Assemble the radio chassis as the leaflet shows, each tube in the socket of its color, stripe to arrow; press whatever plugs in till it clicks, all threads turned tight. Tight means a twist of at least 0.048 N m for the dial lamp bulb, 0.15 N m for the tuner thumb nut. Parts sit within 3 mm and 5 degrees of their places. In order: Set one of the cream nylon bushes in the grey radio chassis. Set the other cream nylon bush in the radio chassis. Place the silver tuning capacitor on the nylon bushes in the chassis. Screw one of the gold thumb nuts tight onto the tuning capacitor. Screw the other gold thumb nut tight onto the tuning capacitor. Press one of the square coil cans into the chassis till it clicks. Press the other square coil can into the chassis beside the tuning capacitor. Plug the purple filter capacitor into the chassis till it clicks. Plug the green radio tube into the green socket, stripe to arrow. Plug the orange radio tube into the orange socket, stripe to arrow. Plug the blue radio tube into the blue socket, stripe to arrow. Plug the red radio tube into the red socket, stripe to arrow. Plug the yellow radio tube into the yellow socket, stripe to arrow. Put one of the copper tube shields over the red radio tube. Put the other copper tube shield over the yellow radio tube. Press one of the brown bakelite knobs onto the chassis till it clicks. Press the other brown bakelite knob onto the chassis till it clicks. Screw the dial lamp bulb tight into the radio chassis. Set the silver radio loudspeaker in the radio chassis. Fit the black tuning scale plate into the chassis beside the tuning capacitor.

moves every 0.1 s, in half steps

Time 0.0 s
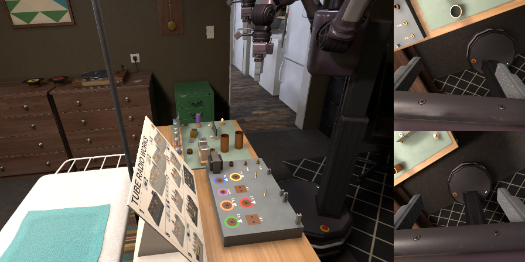C527 R556540566500600500531500595110e624476605 L555567489500600500531500595110e621484453

R504500502 L504498502
R504496502 L504494502
R504484502e497488495 L503484500e496484501
R504470502e496472498 L503470500e494470502
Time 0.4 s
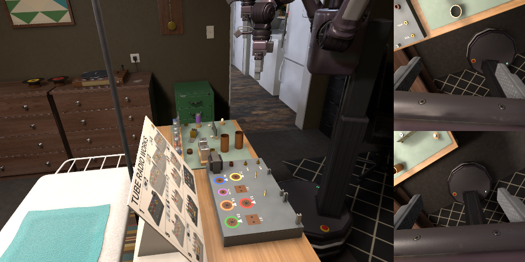C527 R556538566500600500531500595110e624475605 L555565489500600500531500595110e621483453

R504458502e498462494 L504458502e496460501
R504450502e501460487 L505448504e498456504
R506448501e501460487 L504448502e498454504
R506454501e499460491 L503454500e497456502
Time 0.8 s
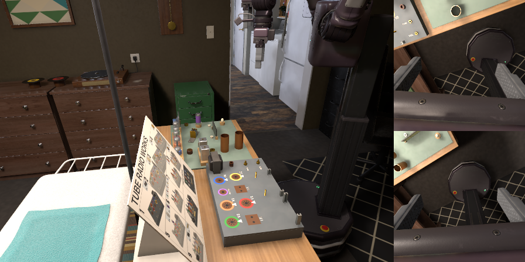C527 R556527566500600500531500595110e625466604 L555554489500600500531500595110e621473453

R504458502e497462495 L503458500e494458502
R502458503e498462494 L503456500e494458502
R502460503e497462495 L503458500e496460501
R504460502e497462495 L504460502e496460501
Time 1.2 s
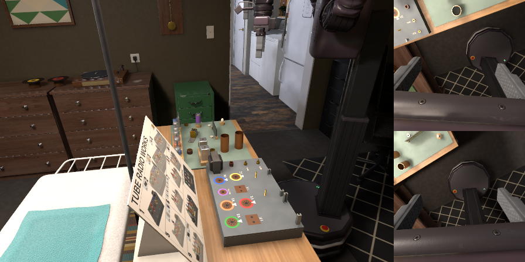C527 R556518566500600500531500595110e625456604 L555545489500600500531500595110e621464453

R506460501e497462495 L504460502e494458502
R506458501e497462495 L504458502e494458502
R504464502e494464499 L504462502e493460500
R504476502e491470504 L504474502e492466499
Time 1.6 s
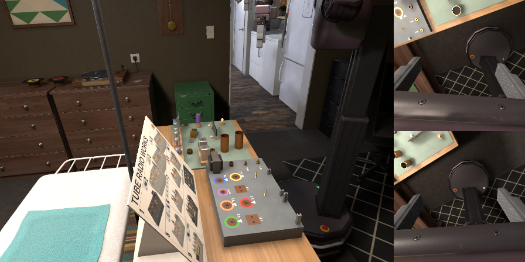C527 R556510566500600500531500595110e624447604 L555537489500600500531500595110e621455453

R504490502e492486503 Le492484499
hold
hold
hold
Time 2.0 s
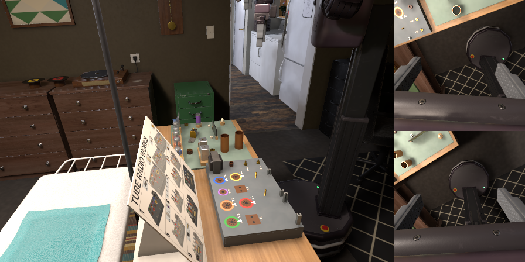C527 R556510566500600500531500595110e624445605 L555537489500600500531500595110e621453452

hold
L504496502 B501501500
L504496502 B506505498
B515512495
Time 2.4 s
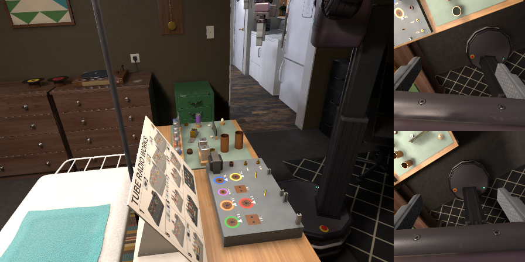C527 R555509566500600500531500595110e623445605 L554536489500600500532500595110e620453452

B526520492
B535528490
B540532488
B543534488
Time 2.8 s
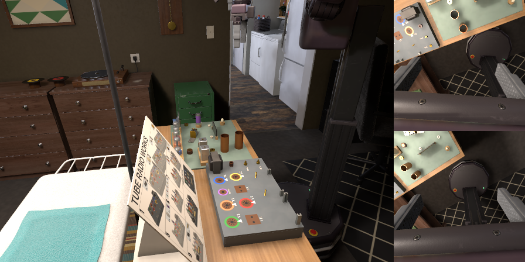C527 R535510562500600500535500594110e607446599 L531537486500600500535500594110e599453448

B542533488
B537530489
B530524490
B521516493
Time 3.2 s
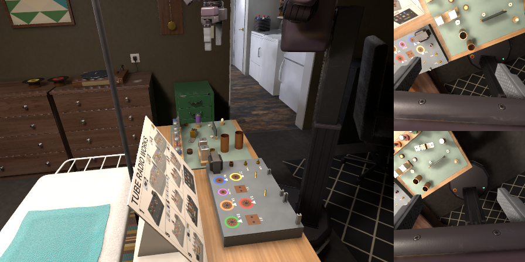C527 R516510559500600500537499593110e589445596 L510537483500600500538500593110e576453442

B511508497
hold
hold
hold
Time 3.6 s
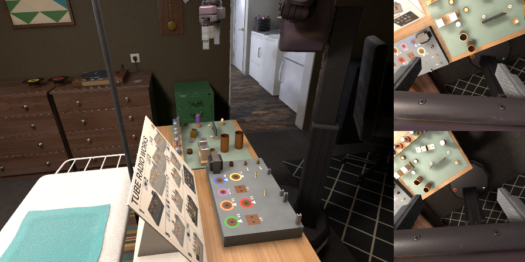C527 R517509560500600500538500593110e587445595 L510536483500600500538500593110e573453442

hold
hold
hold
hold
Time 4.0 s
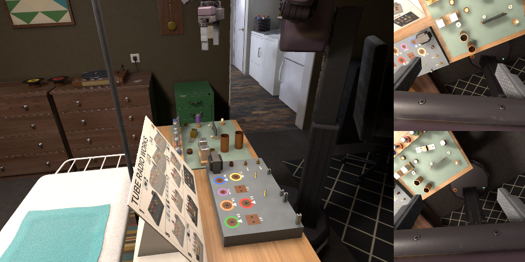C527 R515510559500600500538500593110e586445594 L508537483500600500538500593110e572453442

hold
hold
R510498503
L503498500
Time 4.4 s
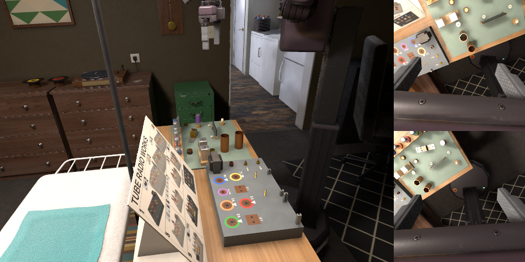C527 R516509559500600500538500593110e586445594 L509536483500600500538500593110e572453442

L499502498503498500500
L498504494504494499500
L499506491506492501500
L499508488510490503500
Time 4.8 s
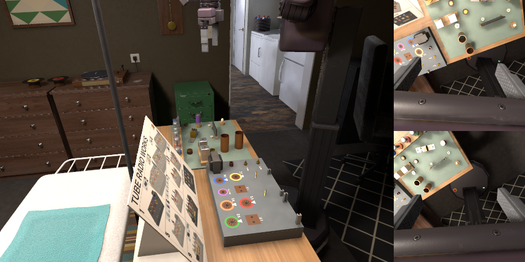C527 R515510559500600500538500593110e586445594 L508538481499600504534497594110e573455440

L499512488512488504500
L499518488514484502500
L499526491517484500500e498544467
L497532495519484499500e496554463
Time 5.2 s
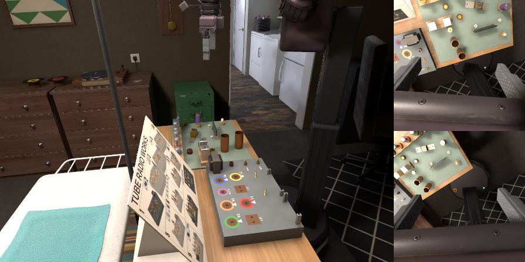C527 R516509559500600500538500593110e586445594 L507543479498599516523485596110e575463432

L494538499520482498500e494560465
L497542507521484495500e492566464
L498546518521486495500e485572469
L500550532523488494500e480578472
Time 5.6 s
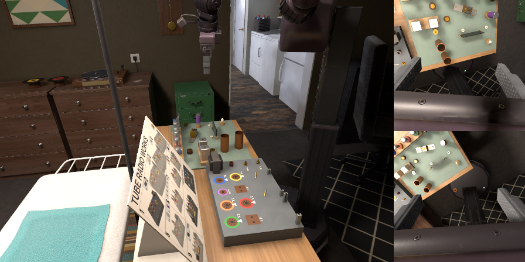C527 R515510559500600500538500593110e586445594 L505553481499595532510468594110e574478425

L501554543521492492500e472580478
L502554555521496492500e461578491
L503552566519502492500e455578495
L504550578516506491500e443574506
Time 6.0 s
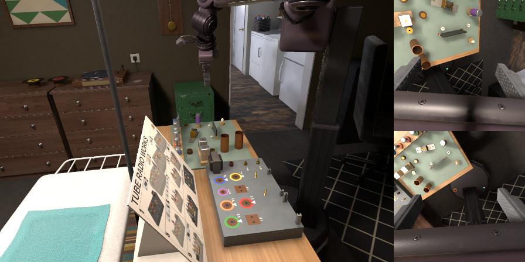C527 R515509559500600500538500593110e586445594 L505565494505588546506453588110e567495421

L507548586513508491500e436568516
L509542589509512491500e433558523
L514536588505514494500e433546530
Re495502493 L519534585499516496500e429532538
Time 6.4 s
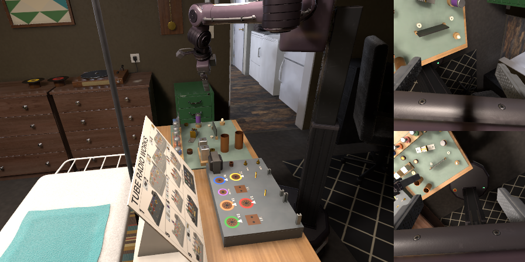C527 R515509559500600500538500593110e586445594 L507575513515585551511448584110e552508426

L518530580494520499500e429518545
L515526573491522501500e427504552
L513526560488520504500e432496553
L508524546485518506500e438486554
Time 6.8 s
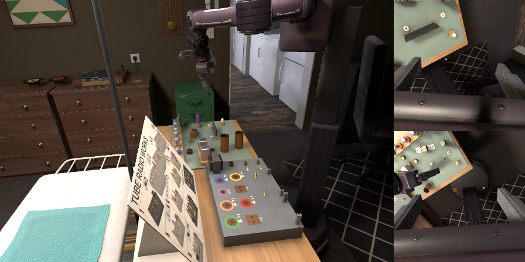C527 R515509559500600500538500593110e586445594 L509581528521589541525454585110e537509437

L504520534481518508500e445474557
L498516521479518512500e451464555
L493514510479514515500e461462552
L487510499479512515500e468458552
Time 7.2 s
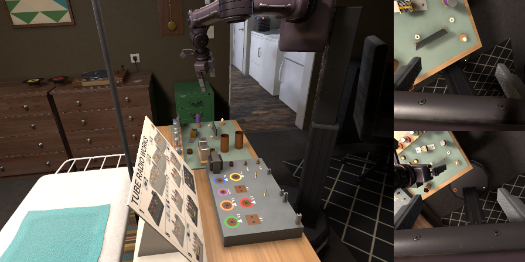C527 R515509559500600500538500593110e586445594 L508585532517596524539471587110e527502448

L481506491479510515500e475454547
L476502487479508515500e478460545
L475500486480506514500e483462539
L477498485483506514500e488466535
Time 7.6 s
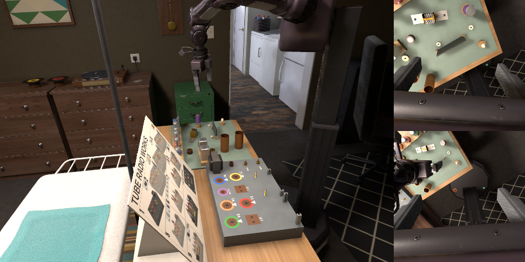C527 R515509559500600500538500593110e586445594 L503586529509599510546487588110e522493457

L480494485486504512500e494468526
L485492486490502510500e496474522
L487494489491502509500e496484518
L494496495e496492512
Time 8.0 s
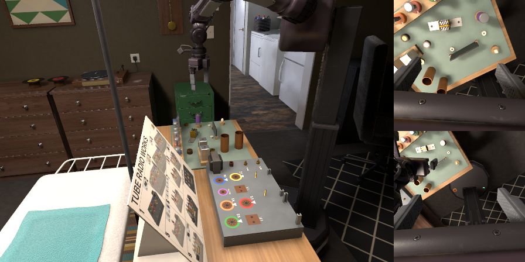C527 R515509559500600500538500593110e586445594 L498585526500600501549499587110e521487461

L499498498497500502500
L503498500
hold
hold
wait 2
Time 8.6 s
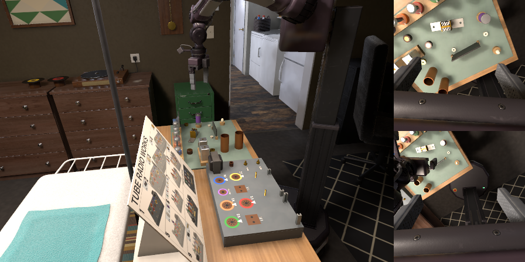C527 R515509559500600500538500593110e586445594 L497585526500600500549500587110e521486462

hold
L506498501
hold
L506496501
hold
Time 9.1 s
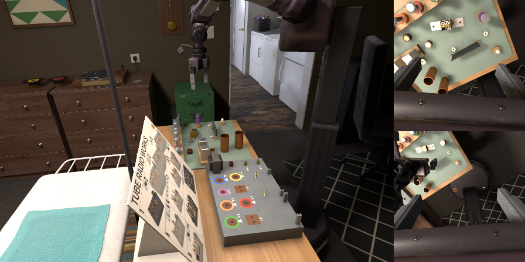C527 R515509559500600500538500593110e586445594 L498585526500600500549500587110e521486462

hold
L507518510500500500460
L511542519500498500460
L515568528500496500460
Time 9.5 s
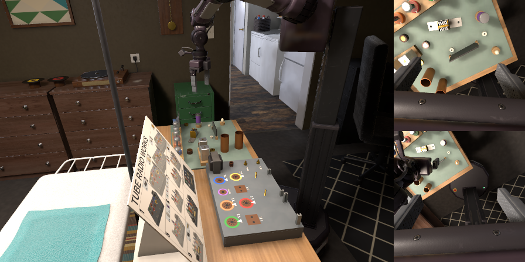C527 R515509559500600500538500593110e586445594 L499590527500600500548500588110e520488464

L521588537500496500500e473556541
L523602543500496500500e472576544
L524606544501494502460e477584551
L526608543501494502460e485578555
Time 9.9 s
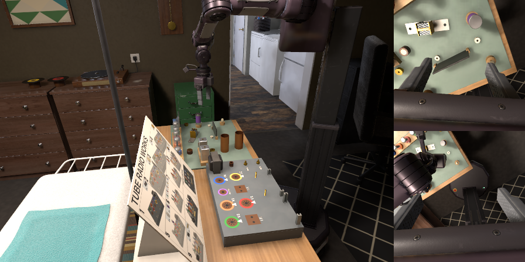C527 R515509559500600500538500593110e586445594 L503611536500600499545500589071e514503475

L526606543501494502460e492584550
L523600540501494502469e499584550
L520594532e504570547
L512570521e505546538
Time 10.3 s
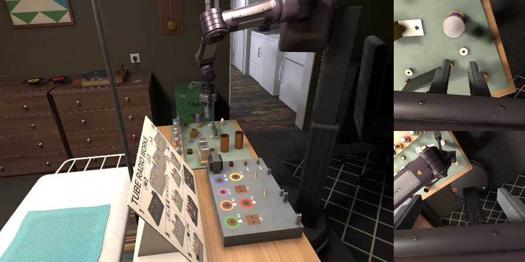C527 R515509559500600500538500593110e586445594 L507634545500600500541500591026e513520486

L507548510
L502522503
hold
hold
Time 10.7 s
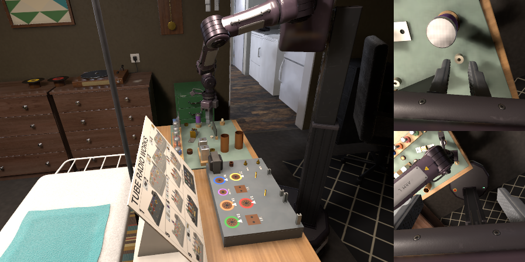C527 R515509559500600500538500593110e586445594 L508641546500600500541500591026e514524489

hold
hold
hold
L501498502
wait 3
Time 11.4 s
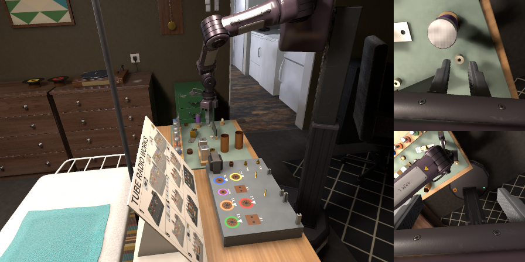C527 R515509559500600500538500593110e586445594 L508641546500600500541500591026e514524489

L501512502
L501526502
L503528500
L503520500500500500474
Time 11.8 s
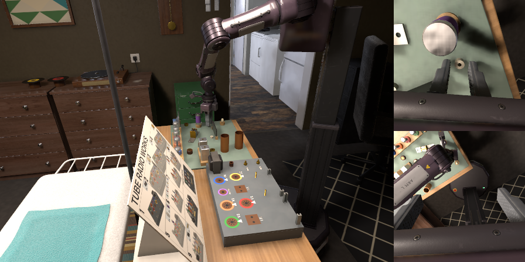C527 R515509559500600500538500593110e586445594 L508646546500600500541500591026e515527490

L503510500
hold
hold
hold
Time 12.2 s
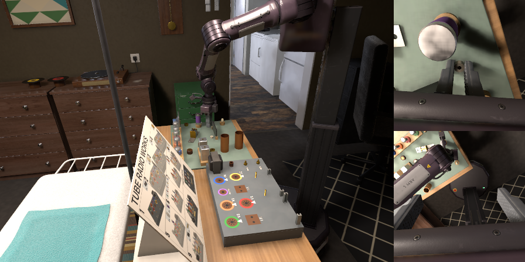C527 R515509559500600500538500593110e586445594 L508647546500600500541500591014e515528491

hold
L503494500
L503474500
L503450500
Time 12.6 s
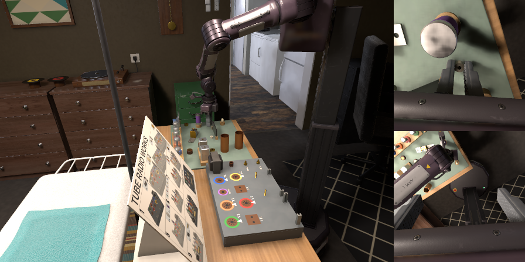C527 R515509559500600500538500593110e586445594 L508645546500600500541500591013e515527490

L506426491500498500500e490452473
L509412474
L518422443499496498500
L526444413499494498500
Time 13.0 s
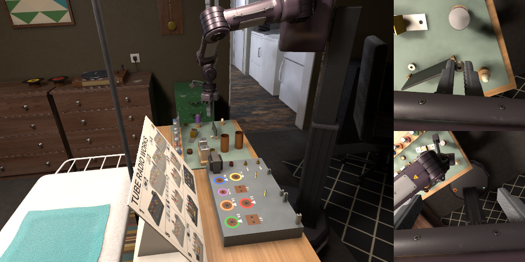C527 R515509560500600500538500593110e586445594 L509628539500600500539500592013e514516478

L530470390500490500500
L533490381500488500500e541482392
L536498378500488500500e556488389
L536498378500488500500e577502384
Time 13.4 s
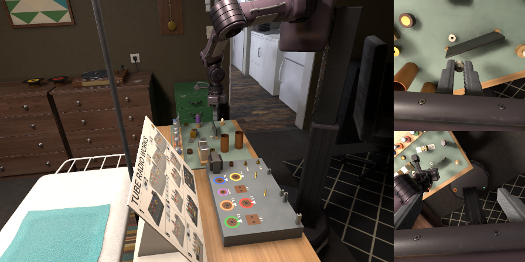C527 R515509559500600500538500593110e586445594 L516624513500600501532499595013e524512453

L537498376499486498500e590502392
L535498377497486500500e595492406
L535498380498484501500
L536498378500484500500
